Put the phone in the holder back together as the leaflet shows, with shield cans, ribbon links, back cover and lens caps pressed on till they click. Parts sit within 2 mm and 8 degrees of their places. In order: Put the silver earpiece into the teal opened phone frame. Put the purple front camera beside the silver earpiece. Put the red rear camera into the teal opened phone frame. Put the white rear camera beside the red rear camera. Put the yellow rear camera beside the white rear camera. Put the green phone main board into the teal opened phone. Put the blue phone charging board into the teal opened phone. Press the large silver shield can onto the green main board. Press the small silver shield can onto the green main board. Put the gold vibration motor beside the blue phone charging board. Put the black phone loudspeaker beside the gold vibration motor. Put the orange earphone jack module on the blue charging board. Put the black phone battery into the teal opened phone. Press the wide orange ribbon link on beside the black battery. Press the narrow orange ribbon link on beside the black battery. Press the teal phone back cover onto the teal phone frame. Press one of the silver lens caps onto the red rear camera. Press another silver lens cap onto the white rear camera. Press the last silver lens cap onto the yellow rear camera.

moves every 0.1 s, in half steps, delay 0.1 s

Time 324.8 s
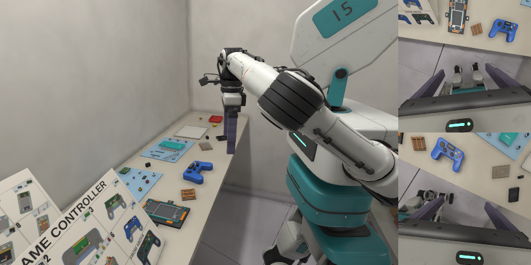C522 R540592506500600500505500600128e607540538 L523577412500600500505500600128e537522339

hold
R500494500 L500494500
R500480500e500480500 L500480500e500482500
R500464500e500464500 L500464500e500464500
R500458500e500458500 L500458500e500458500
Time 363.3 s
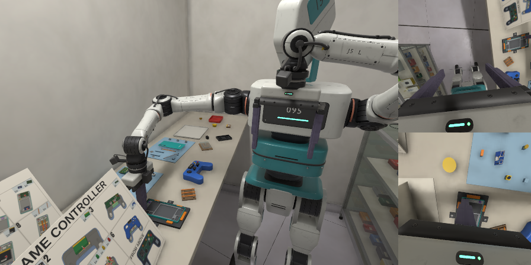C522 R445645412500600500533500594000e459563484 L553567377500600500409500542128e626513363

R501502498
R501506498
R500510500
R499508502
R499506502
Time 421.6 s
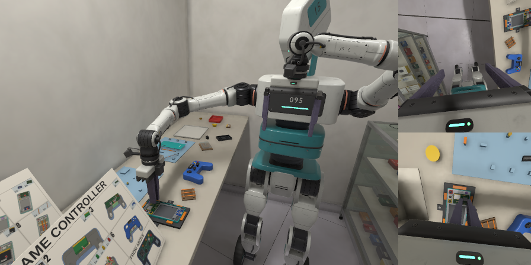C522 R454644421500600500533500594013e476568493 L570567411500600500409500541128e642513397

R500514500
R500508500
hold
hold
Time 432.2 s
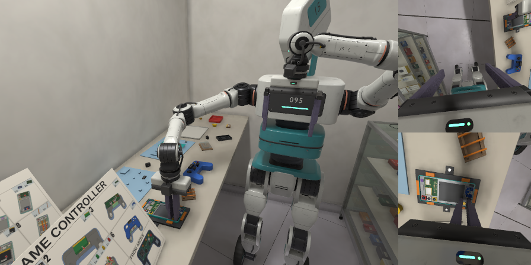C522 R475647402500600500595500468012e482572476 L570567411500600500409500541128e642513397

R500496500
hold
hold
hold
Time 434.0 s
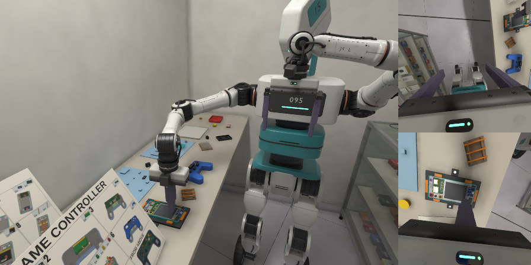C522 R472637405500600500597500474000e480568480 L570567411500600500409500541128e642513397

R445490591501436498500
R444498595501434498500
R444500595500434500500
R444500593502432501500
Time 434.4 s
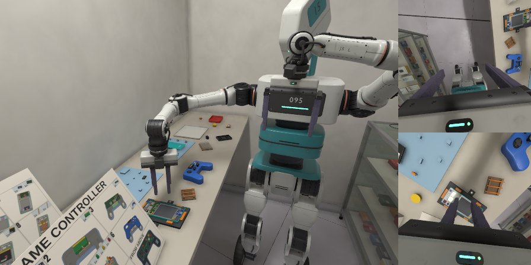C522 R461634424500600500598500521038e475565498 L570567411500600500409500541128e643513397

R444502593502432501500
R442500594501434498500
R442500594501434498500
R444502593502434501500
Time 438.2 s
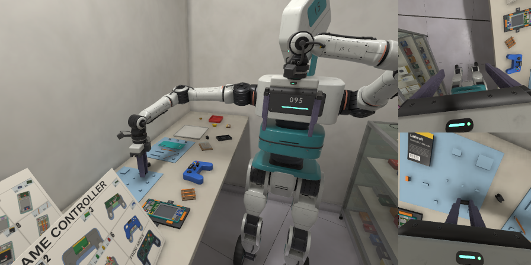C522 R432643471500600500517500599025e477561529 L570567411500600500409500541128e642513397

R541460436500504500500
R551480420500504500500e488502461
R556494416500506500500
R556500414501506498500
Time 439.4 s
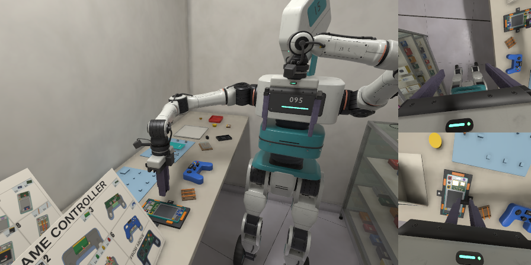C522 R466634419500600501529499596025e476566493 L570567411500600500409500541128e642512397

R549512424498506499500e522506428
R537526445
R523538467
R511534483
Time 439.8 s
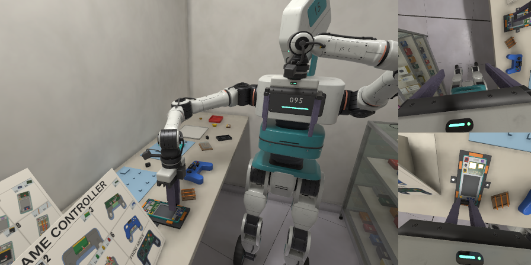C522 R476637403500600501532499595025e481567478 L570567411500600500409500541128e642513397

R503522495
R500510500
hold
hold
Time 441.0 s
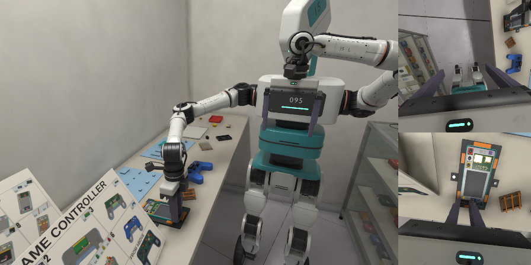C522 R478646401500600500533500594025e482571476 L570567411500600500409500541128e642513397

hold
R500500500500500500503
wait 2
R496498503
R492496503500500500472
hold
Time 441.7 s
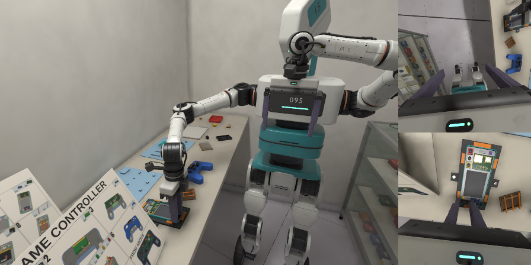C522 R477646401500600500533500594028e482571476 L570567411500600500409500541128e643513397

hold
hold
hold
hold
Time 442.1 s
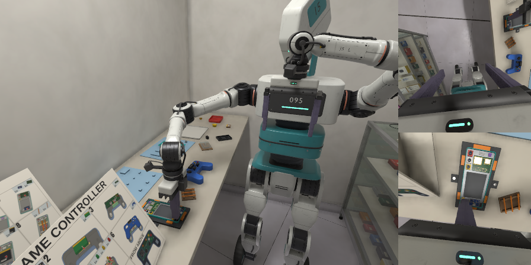C522 R477646402500600500533500594000e482571476 L570567411500600500409500541128e643513397

hold
R500504500
R500508500
R500510500
R500508500
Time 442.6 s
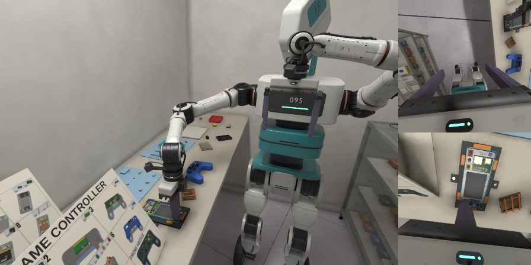C522 R477647402500600500533500594000e482571476 L570567411500600500409500541128e642513397

hold
hold
R500492500
R498474504
R487448512500508500500
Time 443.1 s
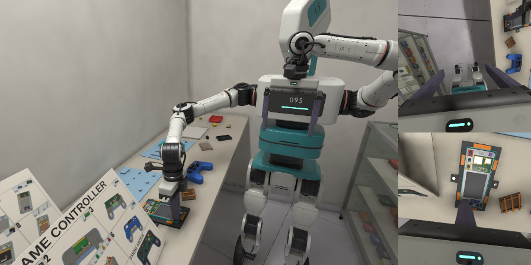C522 R477646402500600500533500594000e482571476 L570567411500600500409500541128e643513397

R477434524500522500526
R454450546500540500500
R435474568500556500500
R426490577500564500500
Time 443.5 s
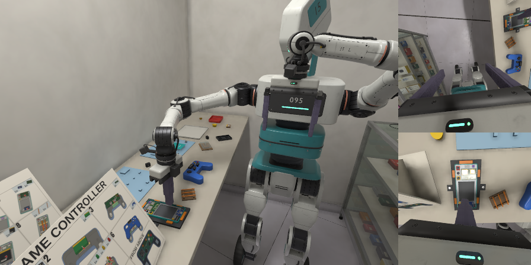C522 R469634410500600500554500584000e479566482 L570567411500600500409500541128e642513397

R425498579501566498500
R425500579501566498500
R422502580502566501500
R422502580502566501500
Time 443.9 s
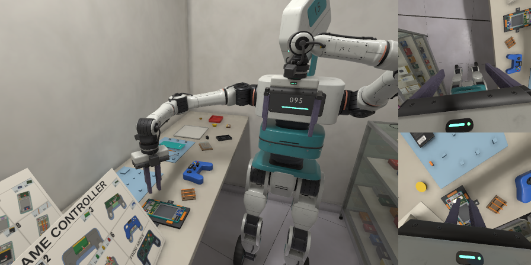C522 R452634427500600500588500547026e475565497 L570567411500600500409500541128e643513397

R423500578500566500500
R426500577500564500500
R429500574500560500500
R439500563502552501500
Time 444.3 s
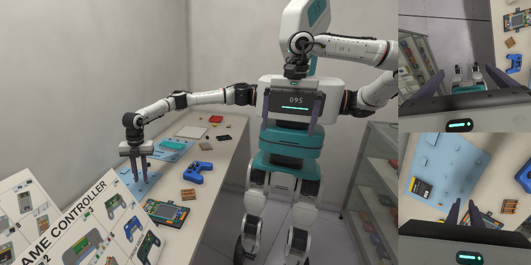C522 R435634445501600500600499498026e474564507 L570567411500600500409500541128e643513397

R451500549501542503500
R468500533501528503500
R481500520500516500500
R491500509
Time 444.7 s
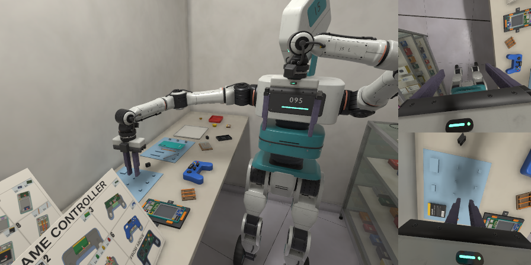C522 R425634454500600500595500470026e474564511 L570567411500600500409500541128e643513397

hold
hold
R500500500 B501500500
B510500500
B525500500
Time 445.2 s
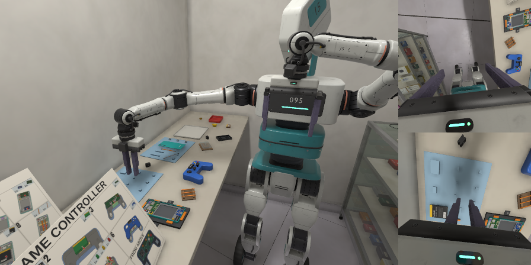C522 R424634455500600500595499469026e474564511 L570567411500600500409500541128e642513397

B539500500
B545500501
B543500501
B532500500
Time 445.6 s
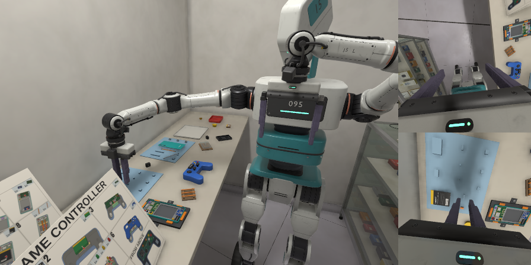C522 R417634438501600500595499469026e468564497 L562567394500600500409500541128e636513383

B515500500
hold
hold
hold
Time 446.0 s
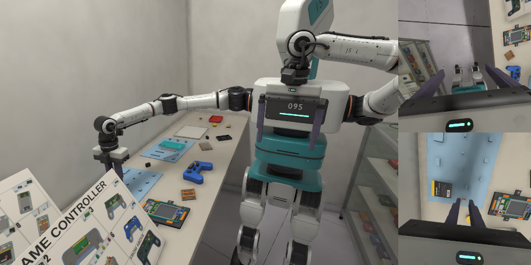C522 R415634433500600500595500469026e464564489 L560567389500600500409500541128e633513375

hold
hold
hold
R499508497
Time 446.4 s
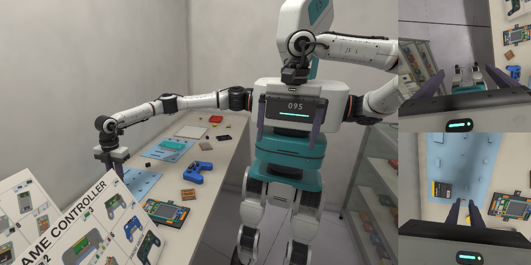C522 R415634433500600500595500469026e465564489 L560567389500600500409500541128e633513376

R497520492
R496536487
R493546483
R494544486
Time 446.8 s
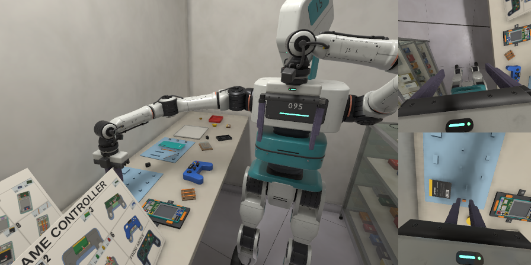C522 R414640431501600500595499469026e465565487 L560567389500600500409500541128e633513376

R497536492
R499526497
R500518500
R500510500
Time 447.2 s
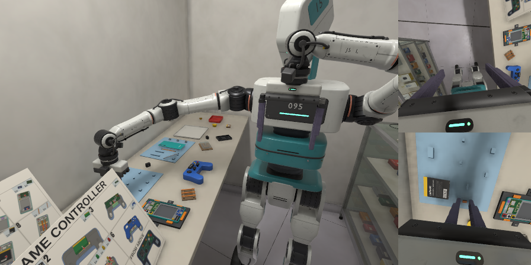C522 R414647430501600500595499469026e465568483 L560567389500600500409500541128e633513375

hold
hold
R500498500499500502485
hold
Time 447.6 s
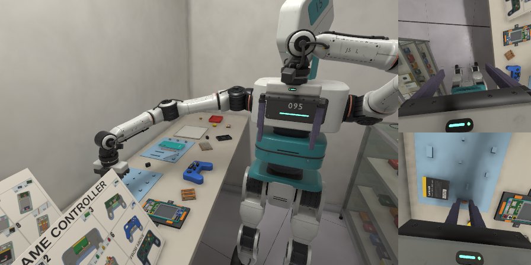C522 R414648429500600500595500469026e465569482 L560567389500600500409500541128e633513375

R500500500
hold
hold
hold
R500488500
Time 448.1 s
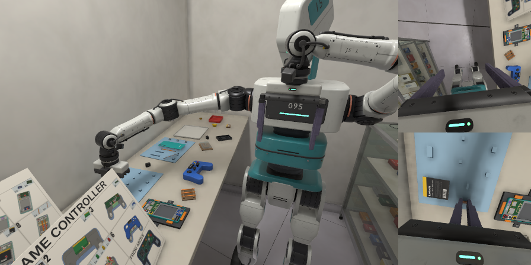C522 R414648429500600499595500469013e465569483 L560567389500600500409500541128e633513375

R503472499
R513450497
R528438494
R557450488501502498500
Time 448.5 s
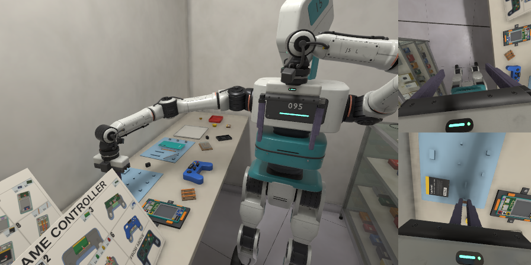C522 R416640429499600499595500469013e465566485 L560567389500600500409500541128e633513376

R586472480
R599488476
R604498476
R606502477501502498500
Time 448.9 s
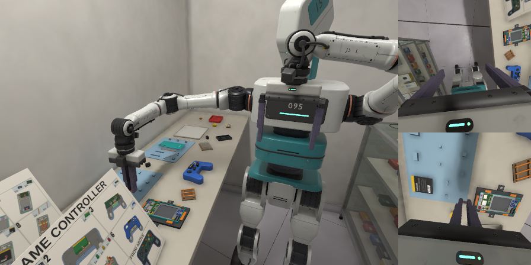C522 R434634424499600500595500468013e465564493 L560567389500600500409500541128e633513376

R606502477
R604500476
R605500474
R604502476
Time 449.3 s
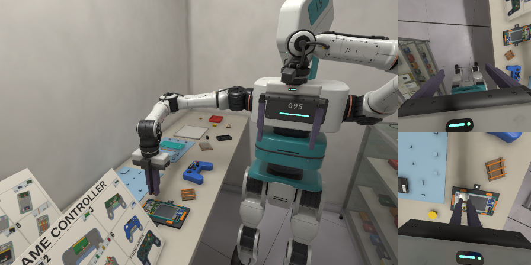C522 R458634419499600500594501467013e465564495 L560567389500600500409500541128e633513375

R597502477e498502472
R581502480501502498500
R564500485
R542500492
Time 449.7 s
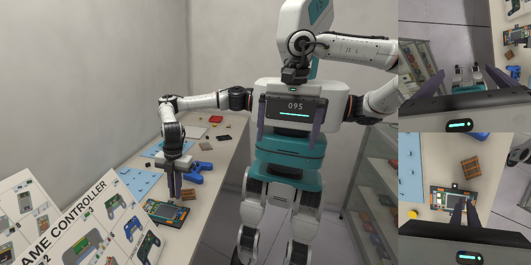C522 R477634415499600500594501466013e465565489 L560567389500600500409500541128e633513376

R525500495
R513500497
hold
hold
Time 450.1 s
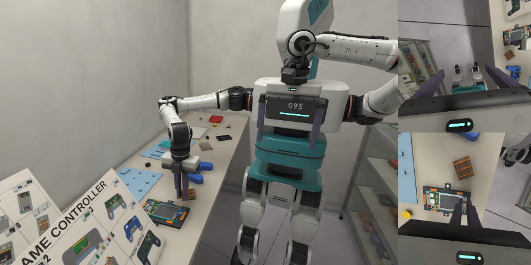C522 R482634414500600500594500466013e465566487 L560567389500600500409500541128e633513376

hold
R500510500
R500520500
R500532500
R498542499
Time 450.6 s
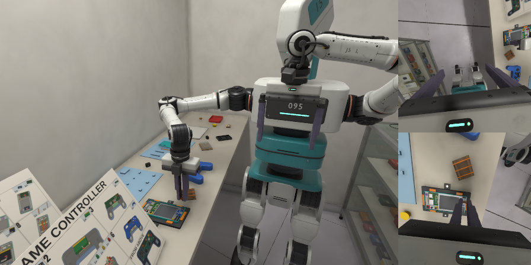C522 R482636414500600500594500466013e465566487 L560567389500600500409500541128e633513375

R497540501500498500500
R500530500
R500522500
R500516500
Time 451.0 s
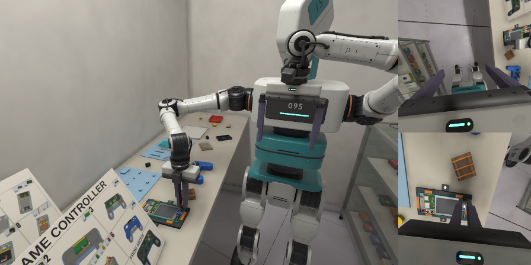C522 R482644414500600501594500467013e465569486 L560567389500600500409500541128e633513375

hold
R500502500
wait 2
R500500500500500500504
hold
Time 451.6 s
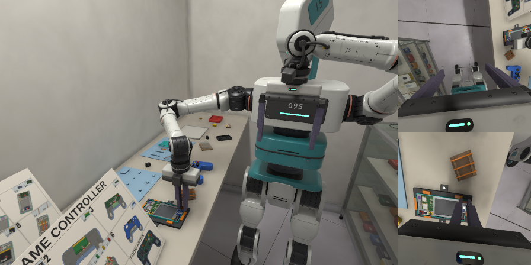C522 R482646414500600500594500467013e465569486 L560567389500600500409500541128e633513375

R498498499
R496496496
R493496492
R490498493
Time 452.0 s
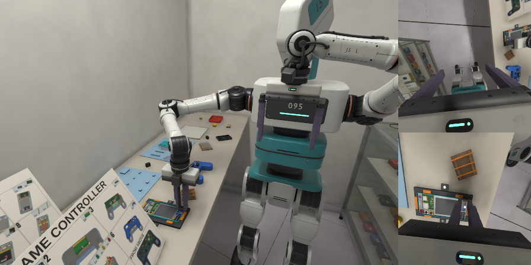C522 R481646413500600500594500467017e465569486 L560567389500600500409500541128e633513375

R494500495
hold
hold
R500500500500500500483
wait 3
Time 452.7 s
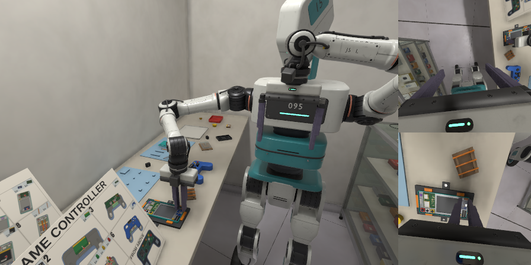C522 R480646412500600500594500467017e465570485 L560567389500600500409500541128e633513375

hold
hold
hold
R500504500
R500508500
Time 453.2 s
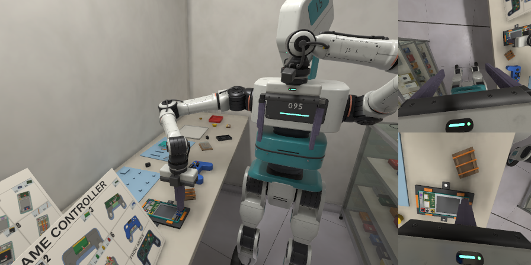C522 R480646412500600500594500467000e465570485 L560567389500600500409500541128e633513375

R500510500
R500508500
hold
hold
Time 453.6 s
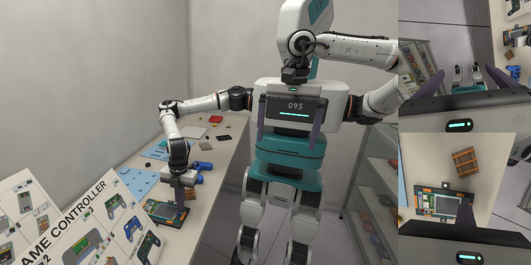C522 R480647412500600500594500467000e465570485 L560567389500600500409500541128e633513375

R500492500
R497474501
R487450509500492500500
R470436519500482500540
R445450535500466500540
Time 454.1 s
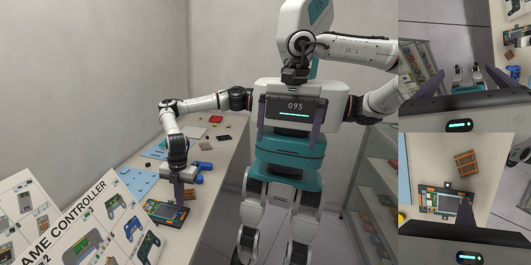C522 R479641413500600500595500470000e465568486 L560567389500600500409500541128e633513375

R421474550500450500540
R410490558500442500540
R409498562500440500540
R409500562500440500540
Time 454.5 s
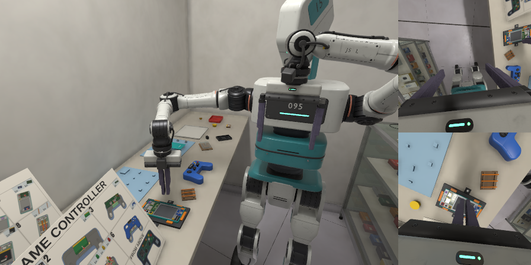C522 R463634423500600500600500504017e465563498 L560567389500600500409500541128e633513375

R408500559500440500532
R408500559502440501500
R407500561501440503500
R407500561499440502500
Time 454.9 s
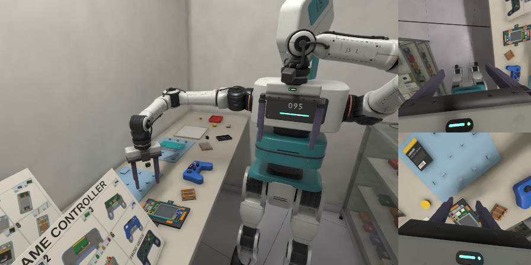C522 R443634436501600500588499548070e467560507 L560567389500600500409500541128e633513375

R410500560500440500500
R410500558502440501500
R414500555501444503500
R427500546501452503500
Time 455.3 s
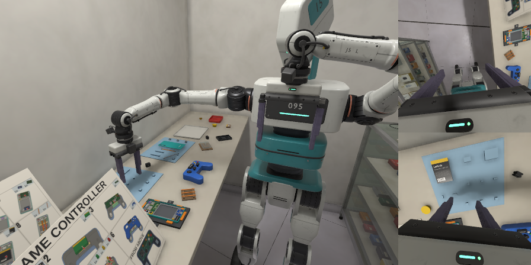C522 R422634450501600500558499582070e468559509 L560567389500600500409500541128e633513375

R444500537501462503500
R462500523501474503500
R476500512499484502500
R488500505500492500500
